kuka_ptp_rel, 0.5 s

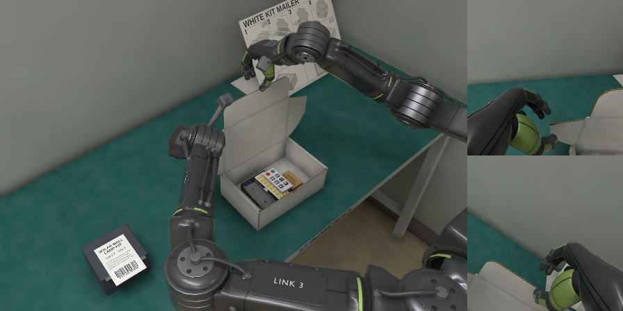R joints 78 0 -46 68 20 -89 42, 663 4 336, 21 -1 -98, 98 0 21, 31, tips 15 24 124, 24 70 125, 6 70 125, -10 40 67, -21 39 60. L joints 88 45 -90 86 63 -48 81, 651 184 225, 16 -48 -86, -94 -33 1, 34, tips 15 -22 125, 24 -71 125, 6 -71 125, -10 -40 67, -22 -39 60. Torso joints 429. Base. Camera -11 595 989, 55 -43 -71, -61 -79 0

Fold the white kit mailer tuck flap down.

R: PTP_REL {A1 -5.22, A2 1.03, A3 -1.52, A4 2.13, A5 -2.43, A6 2.90, A7 1.72}
R: GRIP(31.2)
L: GRIP(33.8)
